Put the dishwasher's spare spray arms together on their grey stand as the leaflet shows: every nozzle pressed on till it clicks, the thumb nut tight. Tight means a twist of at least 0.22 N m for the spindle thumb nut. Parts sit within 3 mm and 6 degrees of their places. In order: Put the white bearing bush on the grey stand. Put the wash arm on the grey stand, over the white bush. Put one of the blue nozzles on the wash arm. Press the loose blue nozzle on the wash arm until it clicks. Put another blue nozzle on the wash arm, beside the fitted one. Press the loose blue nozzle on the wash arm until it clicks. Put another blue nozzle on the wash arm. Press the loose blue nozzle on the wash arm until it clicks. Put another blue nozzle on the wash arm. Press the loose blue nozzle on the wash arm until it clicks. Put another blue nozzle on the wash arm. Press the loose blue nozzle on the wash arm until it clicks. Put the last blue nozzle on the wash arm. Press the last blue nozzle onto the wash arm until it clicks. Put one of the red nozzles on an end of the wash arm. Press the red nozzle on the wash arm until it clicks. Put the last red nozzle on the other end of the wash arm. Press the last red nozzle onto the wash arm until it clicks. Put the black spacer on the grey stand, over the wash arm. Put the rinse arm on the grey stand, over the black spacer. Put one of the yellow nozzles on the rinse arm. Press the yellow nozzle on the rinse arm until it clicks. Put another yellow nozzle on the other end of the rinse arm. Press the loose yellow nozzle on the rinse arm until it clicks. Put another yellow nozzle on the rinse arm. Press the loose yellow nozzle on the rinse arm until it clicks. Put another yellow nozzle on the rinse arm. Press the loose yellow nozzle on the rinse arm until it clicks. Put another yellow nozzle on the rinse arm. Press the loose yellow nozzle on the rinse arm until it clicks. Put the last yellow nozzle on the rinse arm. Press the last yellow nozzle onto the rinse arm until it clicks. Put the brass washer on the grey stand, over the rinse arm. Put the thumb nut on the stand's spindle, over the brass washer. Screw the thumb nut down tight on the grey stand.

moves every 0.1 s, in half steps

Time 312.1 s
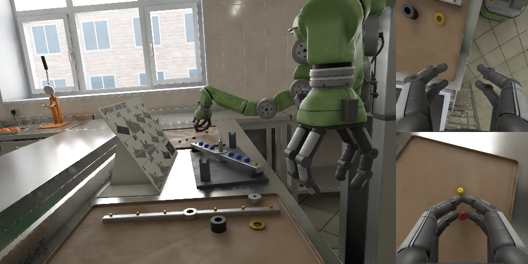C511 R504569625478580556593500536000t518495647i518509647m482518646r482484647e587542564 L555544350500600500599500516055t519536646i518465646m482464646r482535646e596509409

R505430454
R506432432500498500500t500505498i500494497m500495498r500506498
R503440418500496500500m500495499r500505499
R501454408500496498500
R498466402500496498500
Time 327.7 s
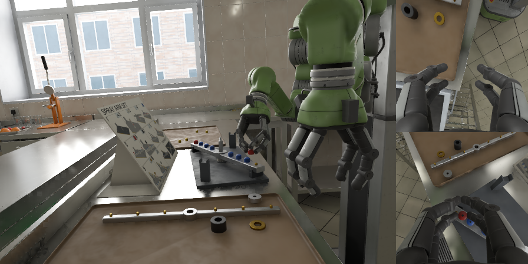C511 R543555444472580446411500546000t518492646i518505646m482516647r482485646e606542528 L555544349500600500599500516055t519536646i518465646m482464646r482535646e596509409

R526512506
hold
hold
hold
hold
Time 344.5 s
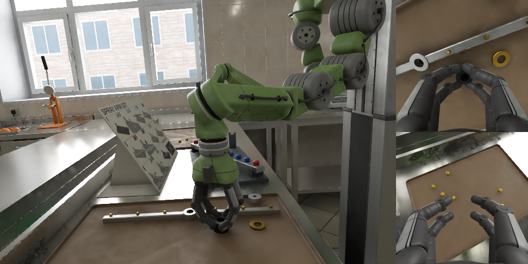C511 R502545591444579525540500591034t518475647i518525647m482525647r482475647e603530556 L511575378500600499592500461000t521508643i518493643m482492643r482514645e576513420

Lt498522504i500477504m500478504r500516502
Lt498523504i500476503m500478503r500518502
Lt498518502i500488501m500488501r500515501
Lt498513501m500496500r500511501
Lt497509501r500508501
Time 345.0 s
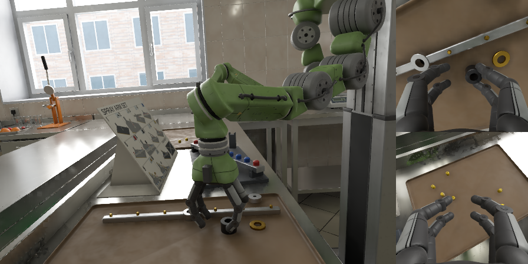C511 R502545591444579525540500591034t518475647i518525647m482525647r482475647e603530556 L511575378500600499592500461049t520534647i518470646m482470647r482532646e576513420

L504488500t498496500i500507499m500507499r500494500
L504466500t499480496i500522494m500522494r500476494
R502498502 L502452500500508502500t499467490i500537485m500537485r500460485
L500454500500522500500t499468487i500537481m500537481r500462481
L502468502500524500500t499486495i500515493m500516493r500485494
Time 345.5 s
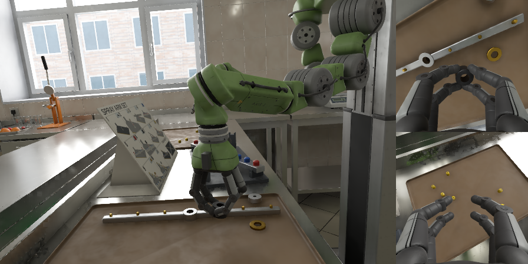C511 R502545591444579525540500591034t518475647i518525647m482525647r482475647e603530556 L511567378500600500589500454011t519516642i518489641m482494639r482507639e576510420

L502484502t499490498i500512496m500507499r500494500
Lt499496501i500505500m500500502r500502504
Lt499499501i500502501m500497503r500505504
Lt499501501i500499501m500494503r500507503
L498496496500508500500t499502501i500496502m500491504r500509504
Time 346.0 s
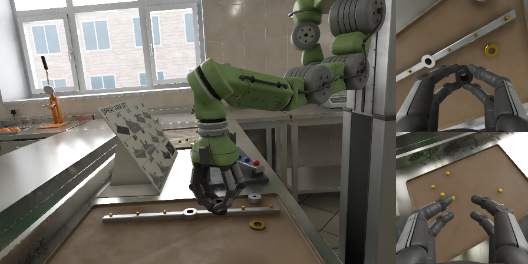C511 R502545591444579525540500591034t518475647i518525647m482525647r482475647e603530556 L511566378500600500586500449013t519518645i518488643m482492642r482509642e576509420

L489492489500522500500t499502501i500495502m500491503r500509503
L485492483500532500500t499502500i500494502m500493502r500509503
L485496483500536500500i500495501
L485498481500536500500t499500500i500496501m500497501r500507502
L485500481500534500500i500497501
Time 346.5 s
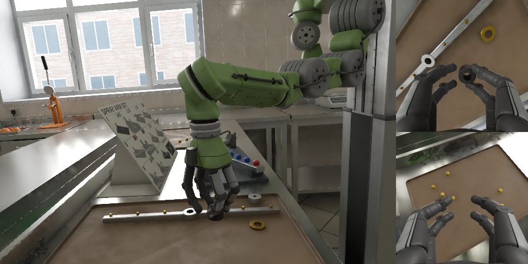C511 R502545591444579525540500591034t518475647i518525647m482525647r482475647e603530556 L507565374500600500571500430025t519523646i518482645m482483645r482515645e571504416

L489500485500524500500m500498501e483480487
L498500494r500505501e494488494
L502498500498502502500i500499500m500498500e500498500
Lt499498499e500502502
Li500499500
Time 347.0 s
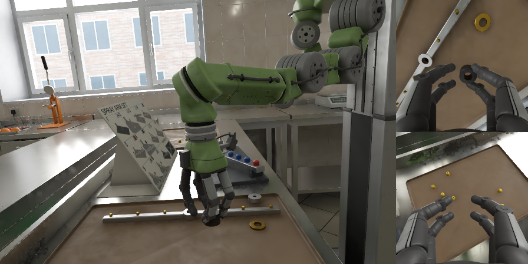C511 R502545591444579525540500591034t518475647i518525647m482525647r482475647e604530556 L505565371500600500560500420029t519525647i518480646m482480646r482517645e569502414

L502498502500500500500r500504501
L502498500500502500500
L497494488500514500500
L495492478500528500500
L493492474500534500500
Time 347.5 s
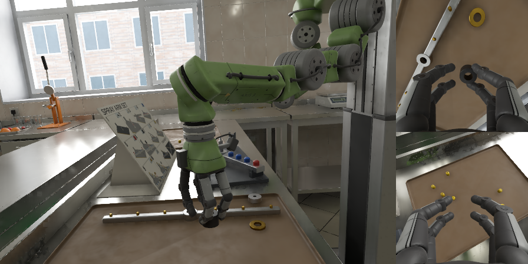C511 R502545591444579525540500591034t518475647i518525647m482525647r482475647e604530556 L504565368500600500551500414030t519525647i518479646m482479646r482517645e568499412

L493496474500536500500
Re498498500 L493500474500536500500e483486479
L495502476500532502500
L497500486498518502500
hold
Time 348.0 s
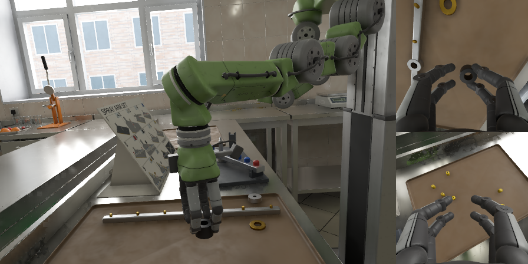C511 R502545590444579525540500591034t518475647i518525647m482525647r482475647e604530556 L502565362500600500525500403030t519525647i518479646m482479646r482517645e564495407

hold
hold
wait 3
L502496502
hold
hold
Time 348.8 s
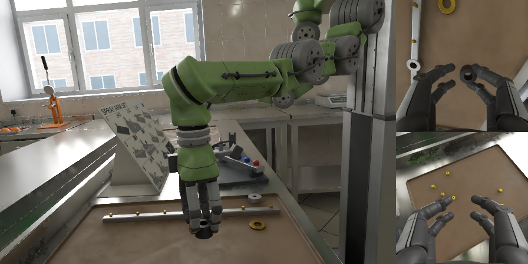C511 R502545591444579525540500591034t518475647i518525647m482525647r482475647e604530556 L502565362500600500525500403030t519525647i518479646m482479646r482517645e564495407

hold
L515500519
L528502536
L539508550
L541512556
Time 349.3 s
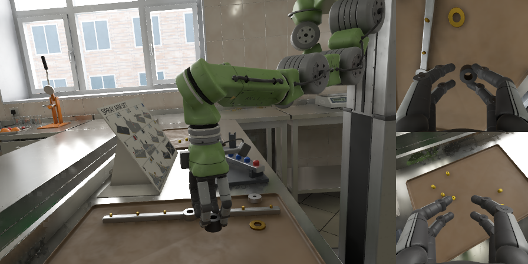C511 R502545591444579525540500591034t518475647i518525647m482525647r482475647e604530556 L508567369500600499525499403030t519525647i518479646m482479646r482517645e570502413

L535520550
L526524537
L515526521
L507524510
L504516504
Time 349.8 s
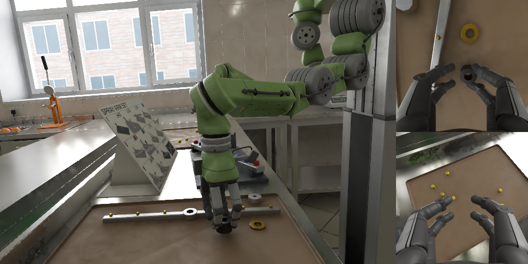C511 R502545591444579525540500591034t518475647i518525647m482525647r482475647e604529556 L512573376500600500525500403030t519525647i518479646m482479646r482517645e576510419

L504510502
hold
hold
hold
hold
L500502500
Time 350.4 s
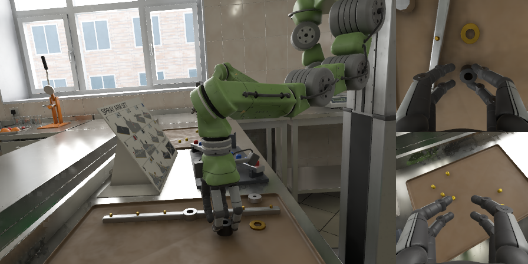C511 R502545591444579525540500591034t518475647i518525647m482525647r482475647e604530556 L512574376500600500525500403030t519525647i518479646m482479646r482517645e577511419

L502506500
hold
hold
Lt500512500i500490500m500489500r500504501
Lt500525499
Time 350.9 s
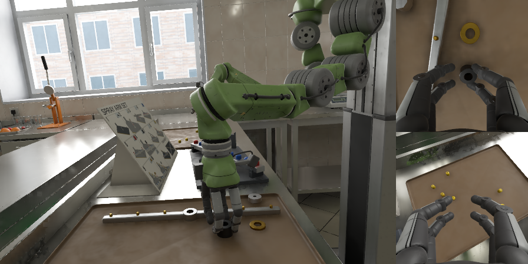C511 R502545591444579525540500591034t518475647i518525647m482525647r482475647e604530556 L512575376500600500525500403033t519526647i518478646m482478646r482518645e577511419

Lt500527499
Lt500528497
Lt500507499
Lt499494500
L502498502t499487501
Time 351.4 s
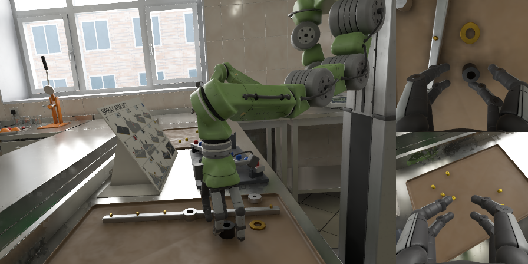C511 R502545591444579525540500591034t518475647i518525647m482525647r482475647e604530556 L512575376500600500525500403068t519554645i518469646m482469646r482521646e577511419

Lt499491501
Lt500496501
hold
hold
L504498492
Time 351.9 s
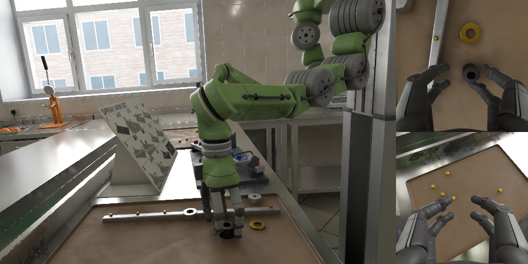C511 R502545591444579525540500591034t518475647i518525647m482525647r482475647e604530556 L512575376500600500525500403059t518545646i518469646m482469646r482521646e577511419

L507498484
L509498483
L511500487
L512498493
L510498499
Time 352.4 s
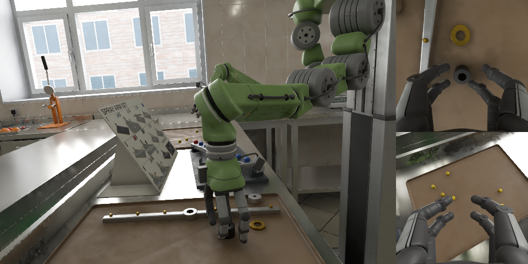C511 R502545591444579525540500591034t518475647i518525647m482525647r482475647e604530556 L514575372500600500525500403059t519545646i518469646m482469646r482521646e577511417

hold
hold
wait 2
Lt500494500i500505500m500505500r500496500
Lt500488500i500511500m500511500
Lt500488500i500511500m500511500
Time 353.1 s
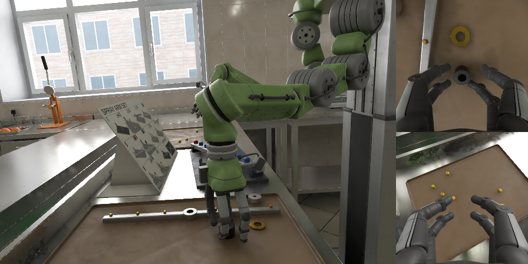C511 R502545591444579525540500591034t518475647i518525647m482525647r482475647e604530556 L515576372500600500525500403051t519540647i518473646m482472646r482519646e577511418

Lt500488500i500511500m500511500r500497500
Lt500488500i500504500m500504500
Lt500488500i500504500m500504500
Lt500488500m500503500
Lt500497499i500507498m500507498r500494498
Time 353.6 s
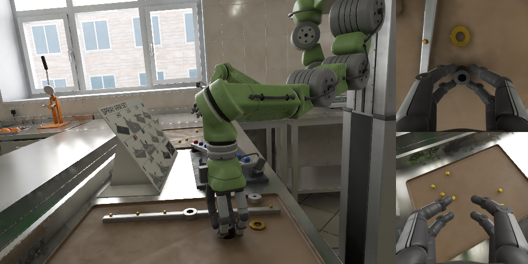C511 R502545591444579525540500591034t518475647i518525647m482525647r482475647e604530556 L515575372500600500525500403022t519521647i518483646m482482646r482516646e577511418

Lt500488495i500522491m500522491r500479491
Lt500497500i500500501m500500501r500501501
Lt500490497i500510496m500511496r500489496
Lt500483493i500521488m500522488r500476487
Lt500482492i500526485m500526486r500472485
